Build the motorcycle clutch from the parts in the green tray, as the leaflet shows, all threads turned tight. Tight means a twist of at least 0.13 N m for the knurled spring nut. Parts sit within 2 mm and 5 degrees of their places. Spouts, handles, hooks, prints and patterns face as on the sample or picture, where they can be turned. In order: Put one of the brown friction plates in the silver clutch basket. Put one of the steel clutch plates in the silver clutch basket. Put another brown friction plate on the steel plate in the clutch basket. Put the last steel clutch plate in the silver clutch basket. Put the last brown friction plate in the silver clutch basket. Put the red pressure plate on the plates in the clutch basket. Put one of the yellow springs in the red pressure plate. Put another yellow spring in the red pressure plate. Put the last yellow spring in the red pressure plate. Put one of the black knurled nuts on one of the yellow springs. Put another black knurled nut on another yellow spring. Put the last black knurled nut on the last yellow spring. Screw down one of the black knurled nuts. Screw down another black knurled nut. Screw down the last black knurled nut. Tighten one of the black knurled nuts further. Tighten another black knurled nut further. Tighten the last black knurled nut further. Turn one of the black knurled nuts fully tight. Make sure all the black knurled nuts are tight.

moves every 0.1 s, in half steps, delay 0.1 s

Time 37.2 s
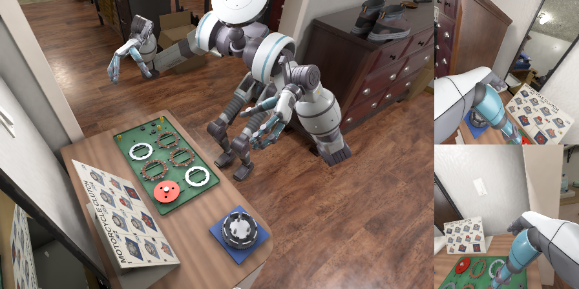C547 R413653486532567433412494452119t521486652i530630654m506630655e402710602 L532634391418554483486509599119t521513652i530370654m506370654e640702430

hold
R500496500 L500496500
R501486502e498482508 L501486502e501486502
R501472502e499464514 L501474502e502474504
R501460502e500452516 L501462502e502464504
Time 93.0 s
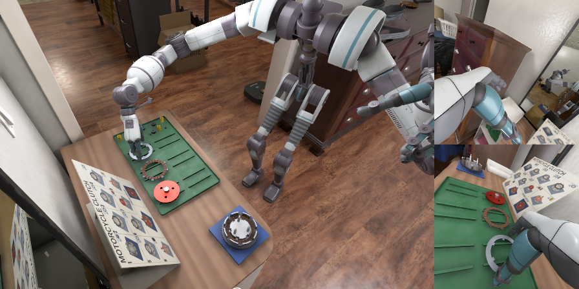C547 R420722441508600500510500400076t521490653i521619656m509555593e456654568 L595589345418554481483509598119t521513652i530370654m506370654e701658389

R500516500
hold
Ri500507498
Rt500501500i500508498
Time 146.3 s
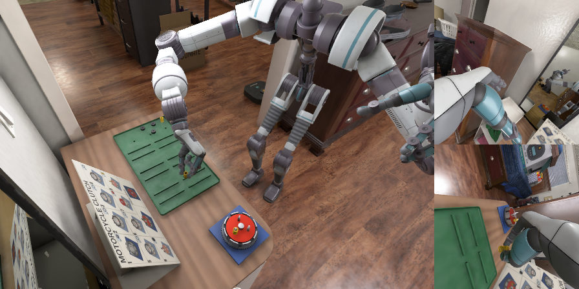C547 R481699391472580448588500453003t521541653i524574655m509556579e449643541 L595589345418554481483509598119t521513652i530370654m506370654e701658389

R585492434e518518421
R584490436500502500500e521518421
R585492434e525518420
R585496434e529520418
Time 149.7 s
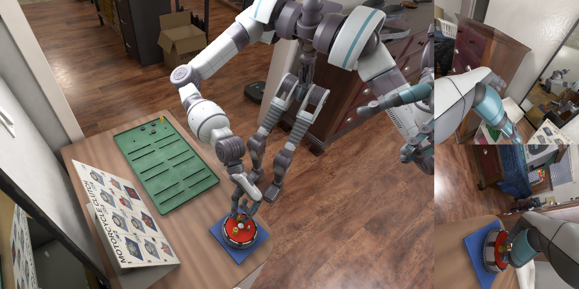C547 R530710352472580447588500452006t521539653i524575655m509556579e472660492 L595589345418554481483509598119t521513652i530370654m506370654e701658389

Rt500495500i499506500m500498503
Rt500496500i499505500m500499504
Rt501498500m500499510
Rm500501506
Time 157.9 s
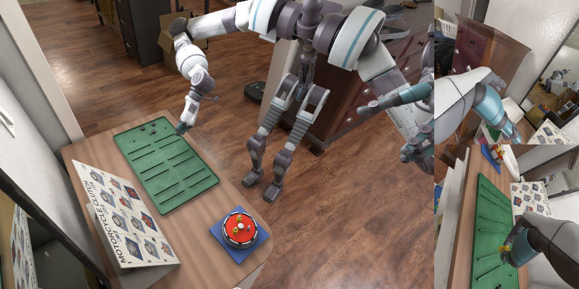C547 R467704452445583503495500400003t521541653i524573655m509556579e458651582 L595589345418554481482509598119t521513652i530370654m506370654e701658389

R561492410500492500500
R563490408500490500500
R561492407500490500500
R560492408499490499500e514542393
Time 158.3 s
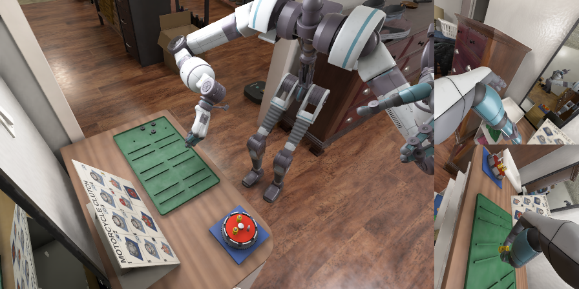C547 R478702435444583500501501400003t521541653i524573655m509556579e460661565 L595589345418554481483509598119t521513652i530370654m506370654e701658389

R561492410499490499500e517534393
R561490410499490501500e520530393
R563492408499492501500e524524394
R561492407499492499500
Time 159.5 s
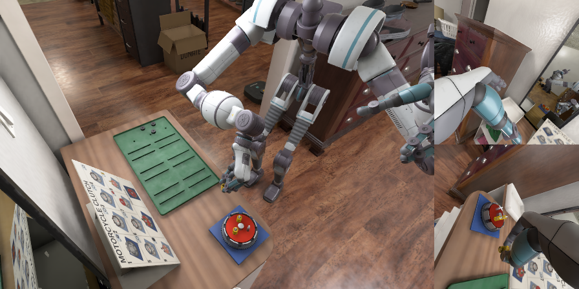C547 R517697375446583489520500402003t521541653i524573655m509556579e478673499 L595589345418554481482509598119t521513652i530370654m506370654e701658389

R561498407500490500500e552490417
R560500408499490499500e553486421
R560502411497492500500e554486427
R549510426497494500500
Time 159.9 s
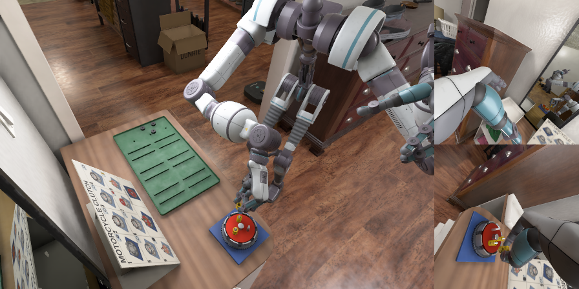C547 R531696355447583486527501404003t521541653i524573655m509556579e489671480 L595589345418554480482509598119t521513652i530370654m506370654e701657389

R533520449
R516520474499496499500
R505510491499498499500
hold
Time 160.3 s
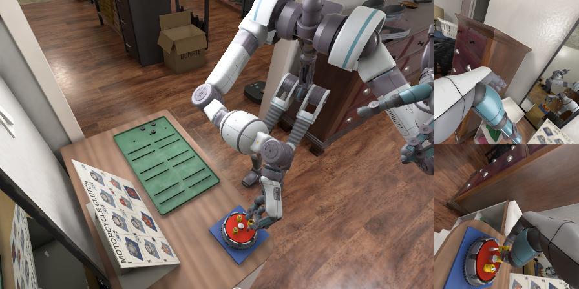C547 R539700343447583484530501405003t521541653i524573655m509556579e498670471 L595589345418554481483509598119t521513652i530370654m506370654e701658389

R499500501
hold
R500506500
R500514500
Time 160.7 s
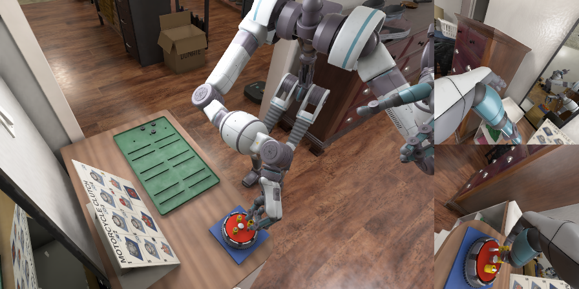C547 R539700343447583484530500405003t521541653i524573655m509556579e498670471 L595589345418554481483509598119t521513652i530370654m506370654e701658389

R499520501t502510498i501491498m500500499
R499522501
R499524501
R500526500
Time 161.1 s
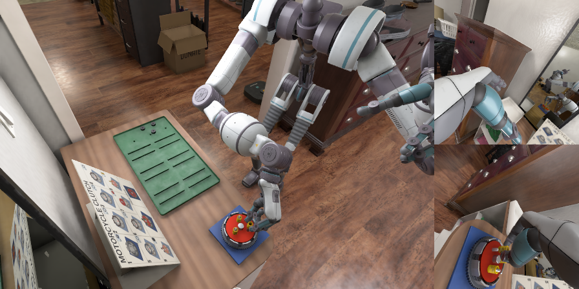C547 R539704343447583484530500405003t521541653i524574655m509556578e499672472 L595589345418554481483509598119t521513652i530370654m506370654e701658389

R500524500
R500522500
R500516500
R500508500
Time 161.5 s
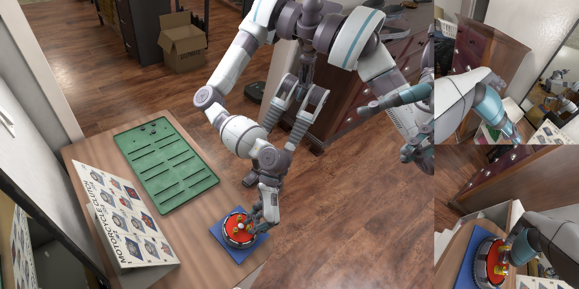C547 R539709343447583484530500405003t521542653i524574655m509556578e500674473 L595589345418554481483509598119t521513652i530370654m506370654e701658389

hold
hold
Rt502507498i501493498
Rt501502499i500498499
Rt500499500i500501500
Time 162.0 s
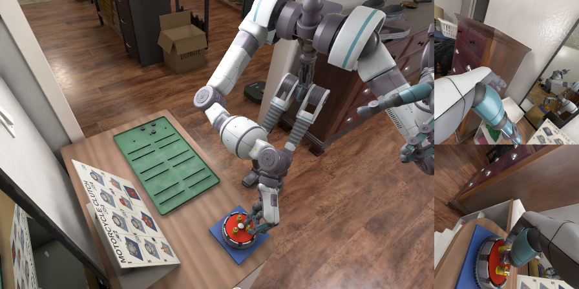C547 R539709343447583484530500405003t521541653i524574655m509556578e500674473 L595589345418554481483509598119t521513652i530370654m506370654e701658389

hold
Rt500499500i500501500
Rt500499500
Rt500496500i499503500
Rt500494500i499505499
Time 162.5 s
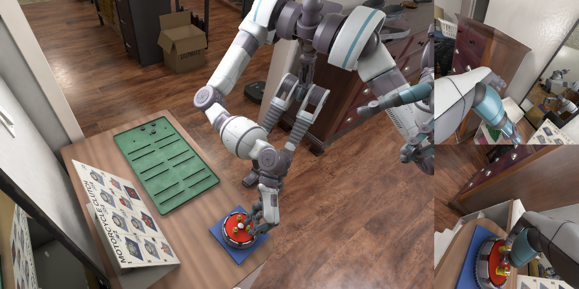C547 R539709343447583484530500405005t520540653i524576655m509556578e500674473 L595589345418554481483509598119t521513652i530370654m506370654e701658389

Rt501494500i500504500
Rt501498500m500500502
Rt501501500m500496505
R500490500t500503500i500499500m500499510
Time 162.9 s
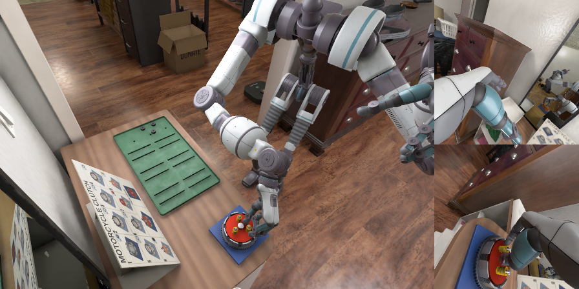C547 R539710343447583484530500405013t521534653i523580655m509556579e500674473 L595589345418554481483509598119t521513652i530370654m506370654e701658389

R500478500t500502500m500499509
R500462500m500501507e490480491
R497454503m500499504
R492464509m500500503
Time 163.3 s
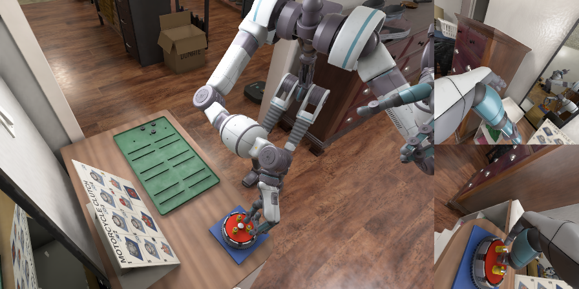C547 R539705343447583484530500405009t521537653i523580655m509554589e499672473 L595589345418554481483509598119t521513652i530370654m506370654e701658389

R489484515m500501503
R491494510m500501502
hold
hold
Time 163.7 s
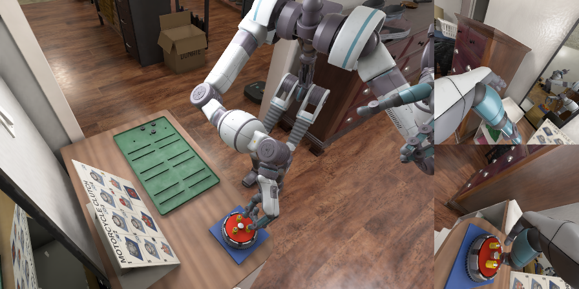C547 R537700345447583484530500405010t521537653i523580655m509554592e496670474 L595589345418554481483509598119t521513652i530370654m506370654e701658389

hold
hold
hold
Rt500495501i499507501
Rt500480503i498523502
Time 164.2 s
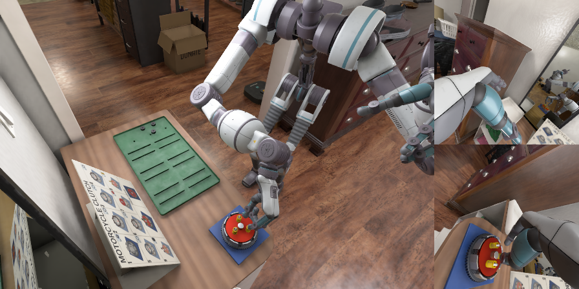C547 R537700345447583484530500405010t521537653i523580655m509554593e496670473 L595589345418554481483509598119t521513652i530370654m506370654e701658389

Rt500466502i498538500
Rt500456498i499538498
Ri500529495
Rt500480496
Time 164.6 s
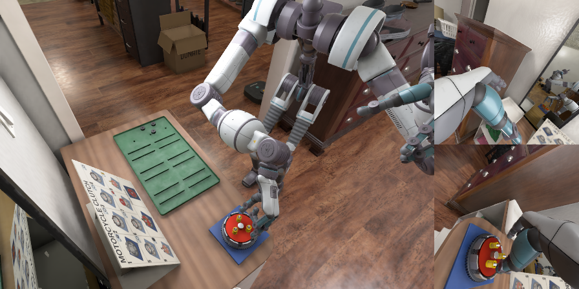C547 R537700345447583484530500405068t521498655i521620655m509554593e496670473 L595589345418554481483509598119t521513652i530370654m506370654e701658389

hold
hold
hold
R488500516t500501500i500491502
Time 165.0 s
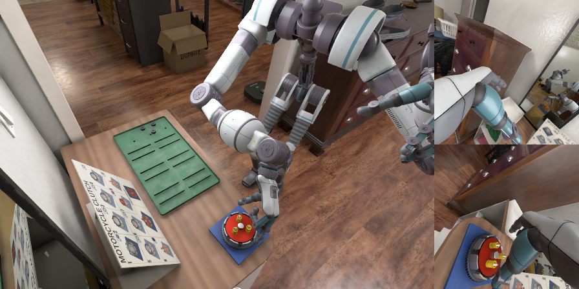C547 R537700345447583484530500405085t521486652i521629652m509554593e496670473 L595589345418554481483509598119t521513652i530370654m506370654e701658389

R470502535501498499500t500505501i500488502
R450504557503496494500t500508502i500486502
R438506573504494493500t500510501i500488500e434502578
R428506584504494493500t500511500i500489500e429498589
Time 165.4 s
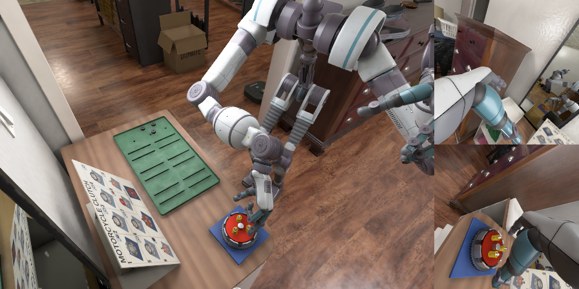C547 R530701354450585483532500405073t521492653i522616655m509554593e486672485 L595589345418554481483509598119t521513652i530370654m506370654e701658389

R426506584504494493500t500511500i500489499e432496595
R426506584504494493500t500510500i500489493e435494598
R427508585504494493500t500510500i501489488e439490599
R427506585504494493500t500510498i502490484
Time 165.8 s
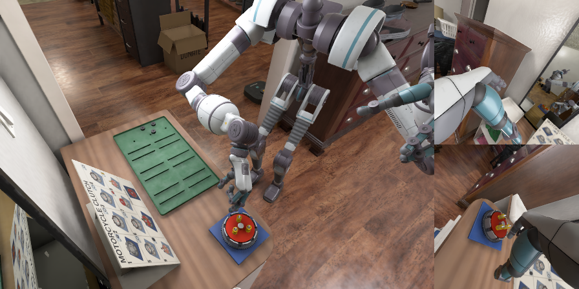C547 R516702369454587483536501407055t521503653i522603653m509554593e476671500 L595589345418554481483509598119t521513652i530370654m506370654e700658389

R426506584505492491500t501511491i503491487
R424506585505492491500t502511485i502491492
R424506585504494493500t502510482i501492497
R427508585504494493500t501508487i500497499
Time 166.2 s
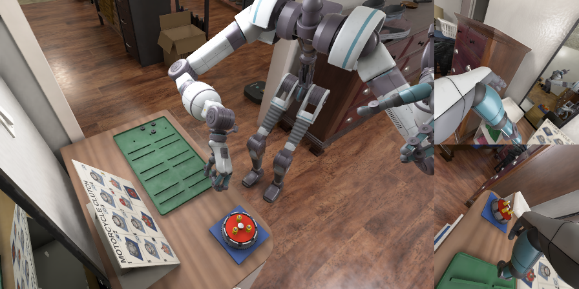C547 R501703388460590482541501409034t523518646i525590636m509554593e464668523 L595589345418554481483509598119t521513652i530370654m506370654e700658389

R427508585505494491500t500509494i500497500e463456602
R427508585505494491500t500505500i500499500e466450599
R426506584504494493500t500499503i500497500m500500499
R426508584504494493500t501496499i500499500m500500501
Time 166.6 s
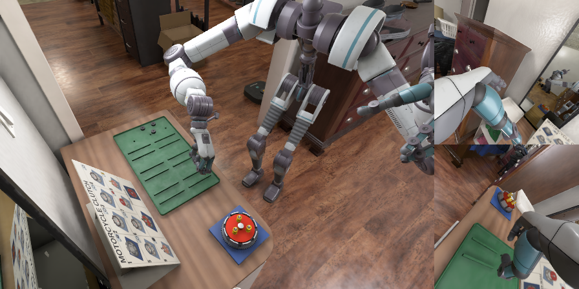C547 R486705406465592483546501411021t524528634i525585635m509554593e457659545 L595589345418554481483509598119t521513652i530370654m506370654e700658389

R426504584504494493500t500499498
R427506582505494491500t500505498m500500501
R427508582505492491500
R426508584504492493500t500505500
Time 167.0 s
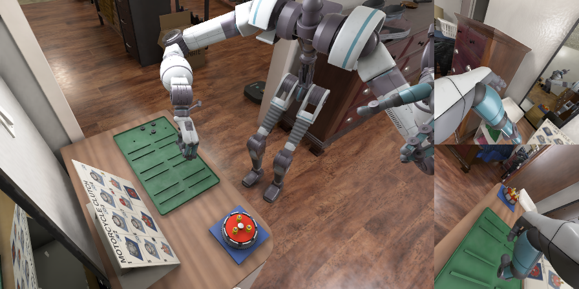C547 R471706424471594484550500413022t524527633i525584635m509554593e453649565 L595589345418554481483509598119t521513652i530370654m506370654e700658389

R427506585504494493500t500501499i500498499m500500499
R428506584504494493500t501503498i501495498m500500497
R427506582504494493500t500501500i500501500m499500500e504452561
R427508582504494493500m500500501
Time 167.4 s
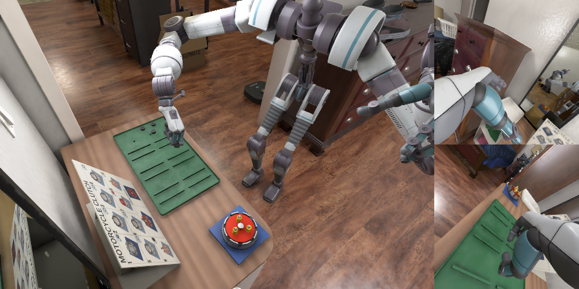C547 R455707442477596484555500416016t524531633i526582634m509554592e453639582 L595589345418554481483509598119t521513652i530370654m506370654e700658389

R426508584504494493500
R428510584505494491500i500501501
R430512582505494491500
R434528575504492493500
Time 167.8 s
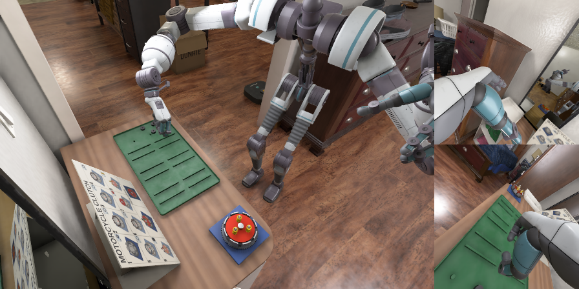C547 R440709460483597486558498419017t524532633i526585635m509554593e455631593 L595589345418554481483509598119t521513652i530370654m506370654e701658389

R442544566504494496500
R461550543504496496500
R478544524e500508494
R493526507
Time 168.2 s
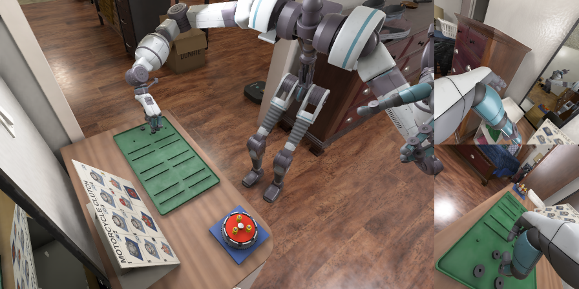C547 R428717474488598487562497422017t524532633i526584635m509554593e457631597 L595589345418554481483509598119t521513652i530370654m506370654e701658389

R499508501
hold
hold
R500510500
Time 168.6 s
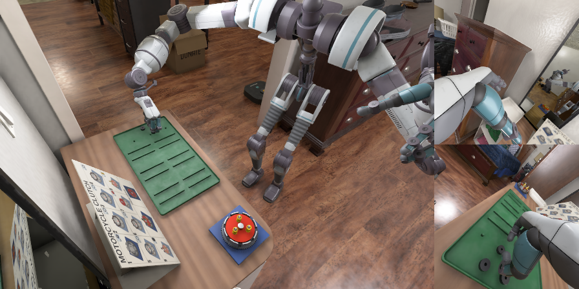C547 R427720475488599488562498422017t524532633i526584635m509554593e457631597 L595589345418554481483509598119t521513652i530370654m506370654e701658389

R500522500
R500530500
R500530500
R500524500
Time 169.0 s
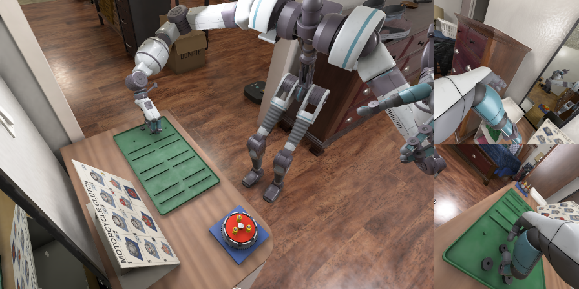C547 R427724475488599488562498422017t524532633i526584635m509554593e457633596 L595589345418554481483509598119t521513652i530370654m506370654e701658389

R500516500
hold
hold
hold
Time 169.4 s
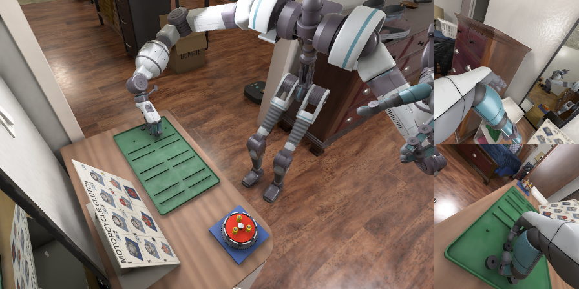C547 R427728475488599488562498422017t524532633i526584635m509554593e457635595 L595589345418554481483509598119t521513652i530370654m506370654e701658389

Rt500504500i500496500
Rt500505500i500495500
Ri500495500
Ri501495500
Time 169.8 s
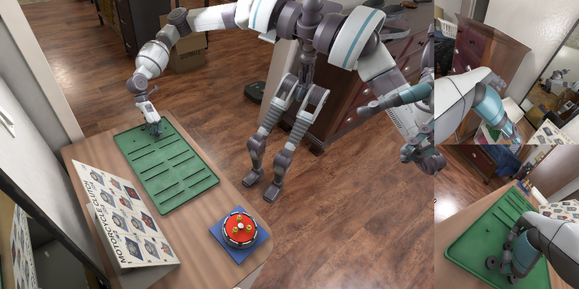C547 R427728475488599488562498422011t524536633i526581635m509554593e457635595 L595589345418554481483509598119t521513652i530370654m506370654e701658389

Ri501495500
Rt500497500i500499500
Rt500499499i500499499m500500498
Rt500502498i500498498m500499496
